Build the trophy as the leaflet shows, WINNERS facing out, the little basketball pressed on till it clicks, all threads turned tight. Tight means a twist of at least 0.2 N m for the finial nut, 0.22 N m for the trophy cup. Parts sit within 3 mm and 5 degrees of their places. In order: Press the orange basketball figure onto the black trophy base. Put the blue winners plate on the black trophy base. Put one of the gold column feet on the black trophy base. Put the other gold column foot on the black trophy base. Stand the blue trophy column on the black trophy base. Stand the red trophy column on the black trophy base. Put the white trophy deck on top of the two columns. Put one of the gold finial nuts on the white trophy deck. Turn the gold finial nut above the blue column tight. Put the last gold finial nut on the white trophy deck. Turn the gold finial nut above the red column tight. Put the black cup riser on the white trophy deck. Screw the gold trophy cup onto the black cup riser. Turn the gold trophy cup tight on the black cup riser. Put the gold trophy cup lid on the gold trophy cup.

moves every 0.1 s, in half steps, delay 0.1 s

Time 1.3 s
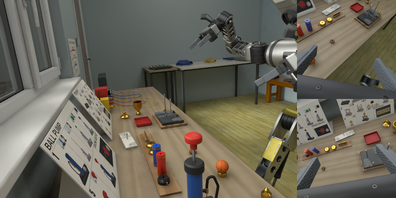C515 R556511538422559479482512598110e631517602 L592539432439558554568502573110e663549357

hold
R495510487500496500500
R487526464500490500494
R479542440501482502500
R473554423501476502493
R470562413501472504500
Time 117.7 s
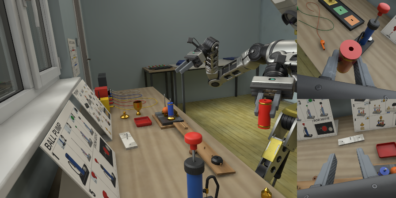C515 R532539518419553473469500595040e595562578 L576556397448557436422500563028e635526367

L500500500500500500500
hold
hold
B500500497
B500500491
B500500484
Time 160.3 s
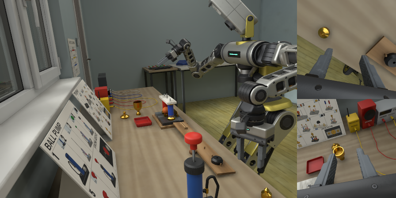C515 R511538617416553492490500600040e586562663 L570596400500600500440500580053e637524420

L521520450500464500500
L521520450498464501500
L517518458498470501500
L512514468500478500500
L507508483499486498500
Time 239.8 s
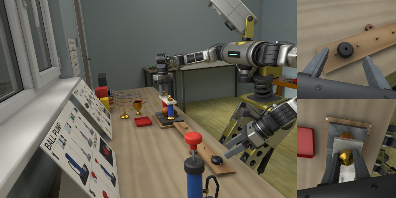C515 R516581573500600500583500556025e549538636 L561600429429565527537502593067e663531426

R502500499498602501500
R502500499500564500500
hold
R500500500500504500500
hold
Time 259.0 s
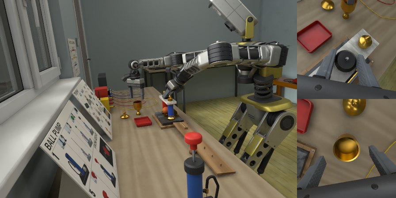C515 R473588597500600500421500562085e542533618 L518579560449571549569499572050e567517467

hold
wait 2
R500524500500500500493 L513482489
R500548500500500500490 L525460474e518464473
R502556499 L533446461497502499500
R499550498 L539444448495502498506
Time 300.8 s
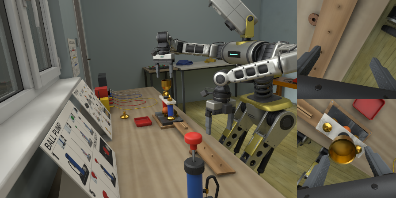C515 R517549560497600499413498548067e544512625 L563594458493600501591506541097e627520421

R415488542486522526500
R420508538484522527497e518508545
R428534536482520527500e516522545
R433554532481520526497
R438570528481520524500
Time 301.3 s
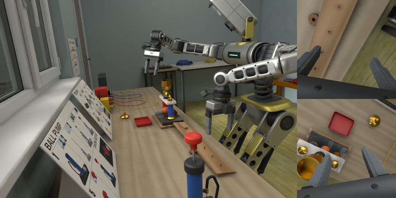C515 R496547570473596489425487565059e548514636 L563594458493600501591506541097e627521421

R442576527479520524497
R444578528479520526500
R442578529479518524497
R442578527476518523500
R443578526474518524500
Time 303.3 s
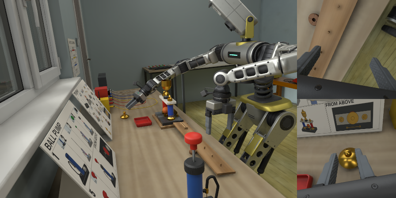C515 R456600587423555469463500593034e556549643 L563594458493600501591506541097e627521421

R473528488
R478520491
R488512496
hold
hold
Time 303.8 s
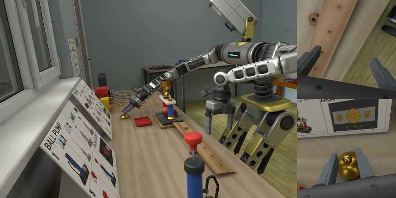C515 R449607585423555469463500593034e551551634 L563594458493600501591506541097e627521421

R500498500500500500466
hold
hold
hold
R500498500
R500486500
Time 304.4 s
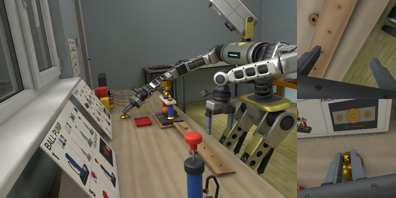C515 R449607585423555469463500593016e551551634 L563594458493600501591506541097e627521421

R500468500
R500452500
R500448500
R500456500
R500470500
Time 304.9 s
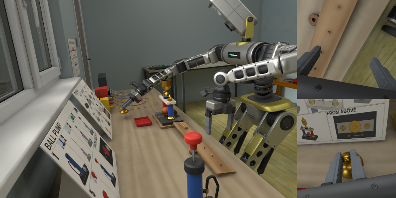C515 R449597585423555469463500593016e551547637 L563594458493600501591506541097e627521421

R500480500
R500490500
hold
hold
hold
R520482495500494500500
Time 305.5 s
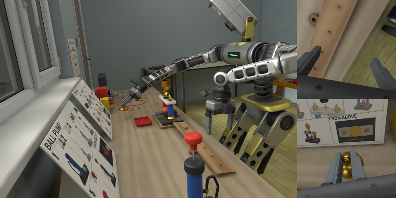C515 R449593585423555469463500593016e551545639 L563594458493600501591506541097e627521421

R541464490500490500500e518474540
R561444487500486500500
R575436484502480499500
R579432483500478500500
R581432482499478498500
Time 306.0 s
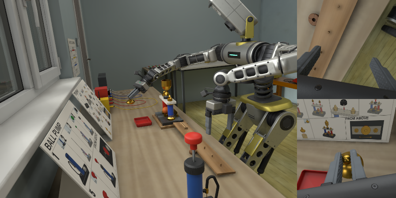C515 R464580582427555460452499588016e556539649 L563594458493600501591506541097e627521421

R581432482499478498500
R581430482500478500500
R581430482500478500500
R582430480500478500500
R582430480500478500500
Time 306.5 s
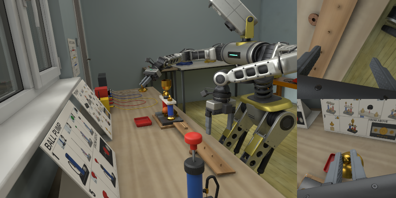C515 R485562577436556447436500577016e566531660 L563594458493600501591506541097e627521421

R581432482499478498500e530472526
R577434484499480498500
R569440486500482500500
R551456489500486500500
R532470493500490500500
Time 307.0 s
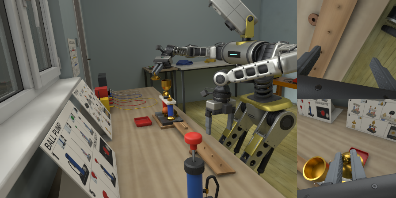C515 R504546573446556437424500565016e574525666 L563594458493600501591506541097e627520421

R517486494
R508494497500498500500
R502498499
hold
hold
R512500481
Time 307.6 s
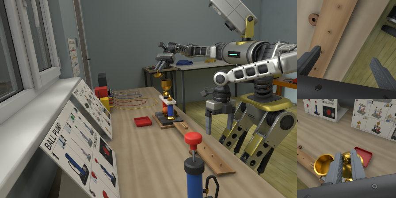C515 R508542572449556435421500562016e575524667 L563594458493600501591506541097e627520421

R527502461
R535504448
R536506445
R532508453
R524508464e479494482
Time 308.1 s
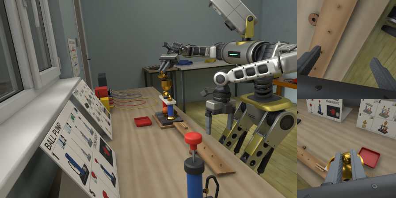C515 R515543562449556435421500562016e570524664 L563594458493600501591506541097e627520421

R512512481
R504516494
R502518499
R501516502500500500514
hold
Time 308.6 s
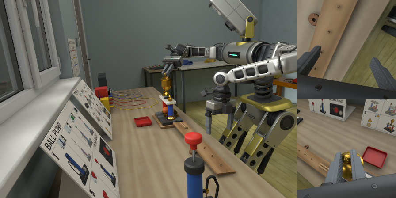C515 R518547557449556435421500562016e567524661 L563594458493600501591506541097e627521421

hold
R500500500
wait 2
R512482515
R524462532500500500505
R536450549
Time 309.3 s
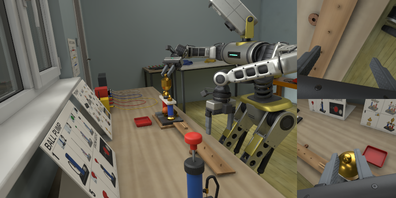C515 R519546558449556435421500562030e568524662 L563594458493600501591506541097e627521421

R543450557500500500518
R551460567
R553474568500500500507
R542484555
R527492535
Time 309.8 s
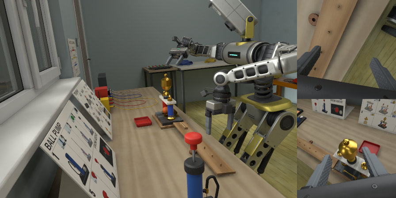C515 R531535574448555435422500562060e588523673 L563594458493600501591506541097e627521421

R513496519
R505498509
hold
hold
B500500499
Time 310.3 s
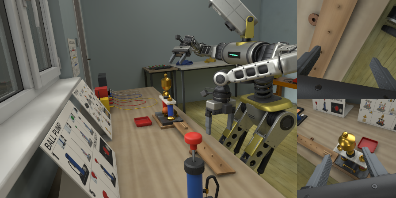C515 R535534579448555435421500562060e596524676 L563594458493600501591506541097e627521421

B500500489
B500500472
R501500502 L499500503 B500500455
B500500446
R501500502 B500500446
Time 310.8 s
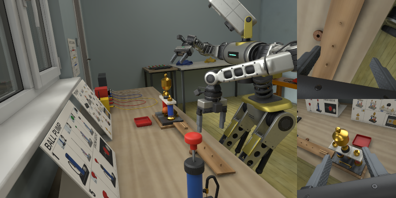C515 R538534589442556440428500569060e605524679 L554594465493600501595506532097e617521422

B500500455
B500500472
hold
R499500496 L501500497
hold
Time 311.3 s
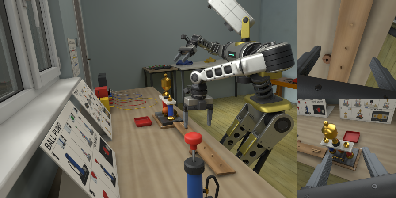C515 R543534600436555447436500577060e623524682 L545594475493600502598506521097e599521426

hold
hold
L498524501500500500495
L497548503500500500490
L495560504
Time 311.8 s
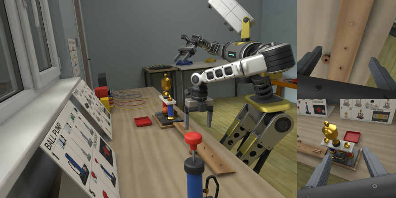C515 R543534599436555447436500577060e622524682 L545597475493600502598506521087e599521426

L493560505e479520505
L495550504
L496536501
L498528501
L500526500
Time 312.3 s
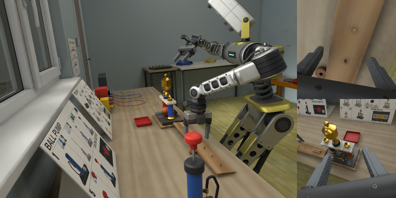C515 R543534599436556447436500577060e622524682 L544609476493600502598506521087e594525428

L500516500
L500504500
hold
L500498500500500500460
L500500500500500500460
L500500500500500500460
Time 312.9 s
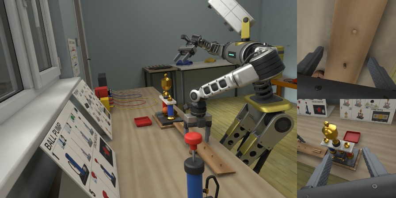C515 R543534599436555447436500577060e622524682 L544613476493600502598506521085e593526429

L500500500500500500490
L500498500500500500490
L500492500500500500490
L500486500
L500480500
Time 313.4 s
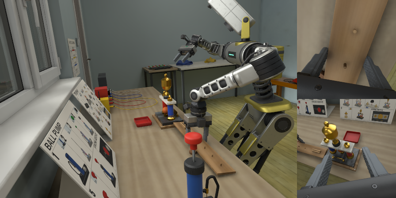C515 R543534599436556447436500577060e622524682 L544612476493600502598506521069e593526428

L502480499
L502480499
L500482500
L500486500
hold
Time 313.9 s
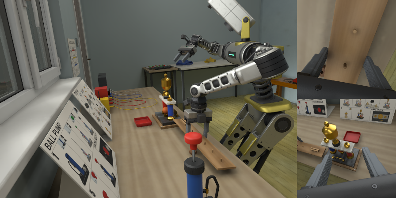C515 R543534599436555447436500577060e622524682 L544608476493600502598506521069e595525428

L500496500
hold
hold
hold
L480498492499502498500
L461498484499502496500
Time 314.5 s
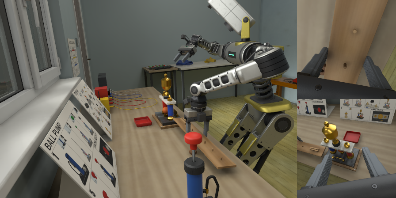C515 R543534599436556447436500577060e622524682 L544607476493600502598506521069e595525427

L450498479498500494500
L447498476497500492500
L443498475498502494500e457490523
L438502473499502496500
L431504471
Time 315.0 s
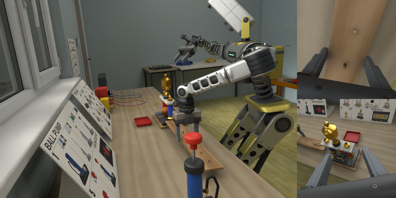C515 R543534599436556447436500577060e622524682 L531606470499600501598501520069e586523432

L426508471
L424508469
L425508467
L423508468
L426510469
